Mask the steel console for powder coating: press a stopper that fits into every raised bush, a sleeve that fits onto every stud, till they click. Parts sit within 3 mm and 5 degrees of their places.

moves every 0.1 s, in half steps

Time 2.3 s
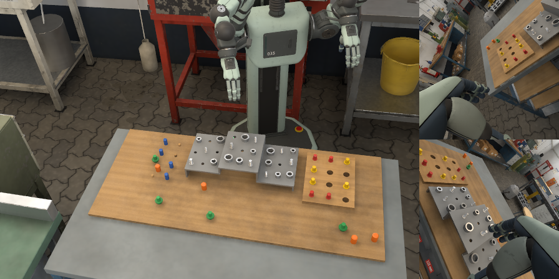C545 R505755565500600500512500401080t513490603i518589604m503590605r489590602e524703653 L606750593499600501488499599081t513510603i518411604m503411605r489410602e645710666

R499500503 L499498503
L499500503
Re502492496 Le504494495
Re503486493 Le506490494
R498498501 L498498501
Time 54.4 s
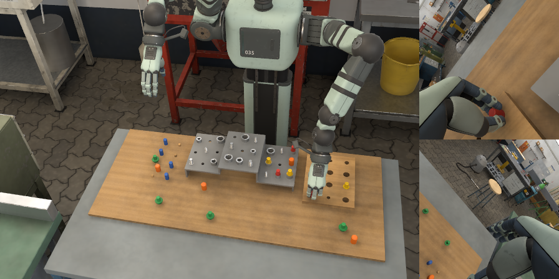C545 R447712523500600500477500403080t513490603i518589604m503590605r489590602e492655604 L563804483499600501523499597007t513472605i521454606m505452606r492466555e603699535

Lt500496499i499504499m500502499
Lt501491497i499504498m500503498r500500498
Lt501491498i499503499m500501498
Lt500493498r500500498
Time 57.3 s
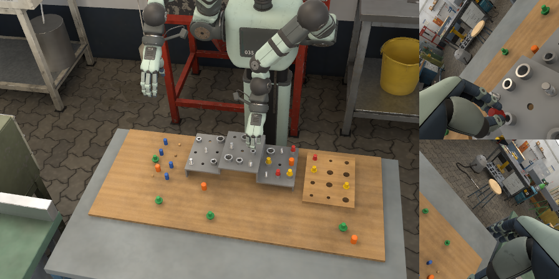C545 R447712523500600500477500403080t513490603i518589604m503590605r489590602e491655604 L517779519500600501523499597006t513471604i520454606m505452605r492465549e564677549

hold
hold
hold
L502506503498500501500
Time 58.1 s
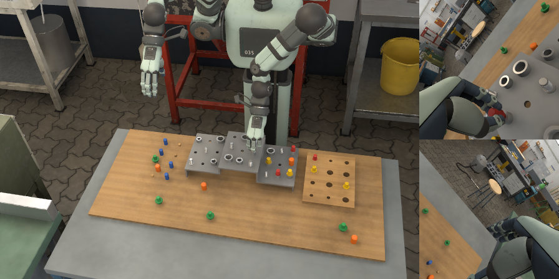C545 R447712523500600500477500403080t513490603i518589604m503590605r489590602e491655604 L517783519499600500523501597006t513471604i520454606m505452605r492465549e563679548

L502510503
hold
L501500502
hold
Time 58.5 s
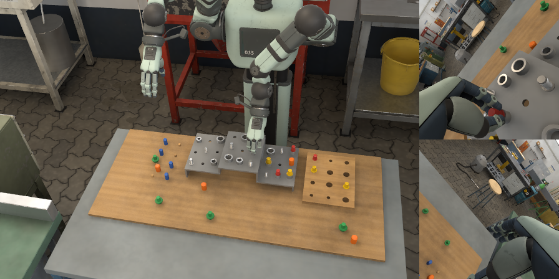C545 R447712523500600500477500403080t513490603i518589604m503590605r489590602e491655604 L517784519499600500523501597006t513471604i520454606m505452605r492465549e562680547

hold
L501500502t500495499i499503499
Lt500498500i500501500m500501500
Lt500501500i500499500m500499500
hold
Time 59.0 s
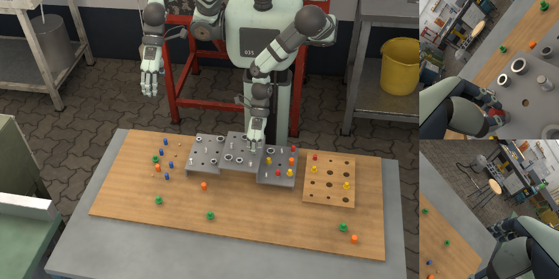C545 R447712523500600500477500403080t513490603i518589604m503590605r489590602e491655604 L517784519499600500523501597007t513472605i521454606m505452605r492465549e562680547

Lt500501500i500499500m500498500
L501496502t500501500i500499500
L502484503t500503500i500497500m500496500
L501472502t500506500i500492500m500493500r500501502
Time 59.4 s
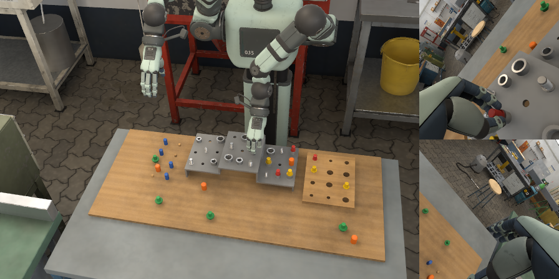C545 R447712523500600500477500403080t513490603i518589604m503590605r489590602e491655604 L517783519499600500523501597010t513474605i521452606m505449605r492465549e562679547

L502472496t500507500i500489500m500493500r500501504
L500478488502500499500t500504500i499492500m500495500r500501504
L499488479r500500504
L496498474502500499500
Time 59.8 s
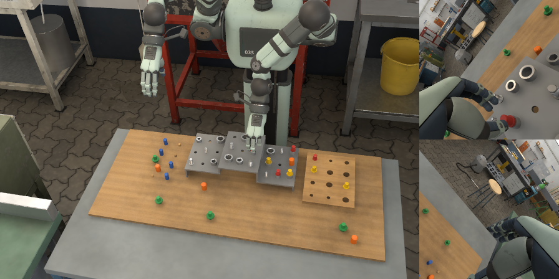C545 R447712523500600500477500403080t513490603i518589604m503590605r489590602e491655604 L517779517499600500523500597024t513480605i520442606m505443605r492466554e565677548

L499506484r500500502
L500510496
L501518502
L502528503
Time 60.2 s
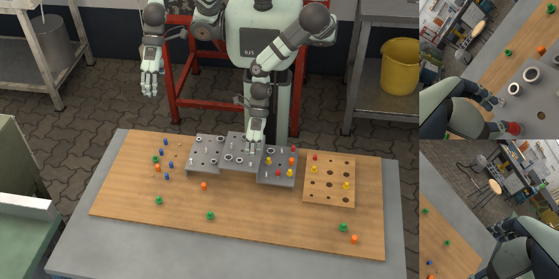C545 R447712523500600500477500403080t513490603i518589604m503590605r489590602e491655604 L516780514499600501523499597025t513480604i520442606m505442605r492466555e565679547

L504528502
L503528501
hold
hold
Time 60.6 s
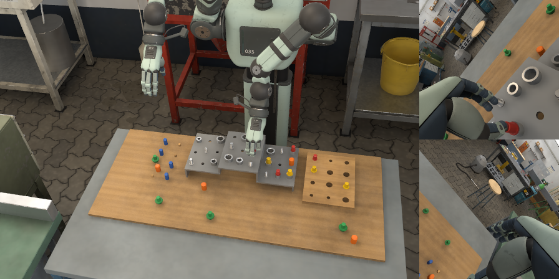C545 R447712524500600499477499403080t513490603i518589604m503590605r489590602e491655603 L516780515499600501523499597025t512480604i520442606m505442605r492466555e565679546

L504500502t501502501i500498499m500497500
L509478499499498498500t502502501
L527474476
L553484453497496499500t500501500
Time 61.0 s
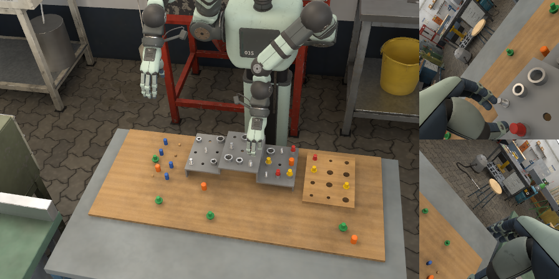C545 R446713522500600500477500403080t513490603i518589604m503590605r489590602e491655604 L518778512500600502522498597029t513482605i520440605m505440605r492466556e568677548

L573502435498496501500
L581514426498494501500e571526467
L582522420500494500500e570532468
L581524418500494500500
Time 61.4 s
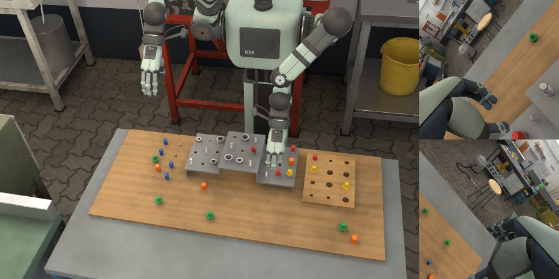C545 R447712523500600500477500403080t513490603i518589604m503590605r489590602e491655604 L534780497500600501519499598029t513482605i520440605m505439605r492466556e582681542

L578522421500494500500
L577520423
L580520424498496501500
L580520424498494501500
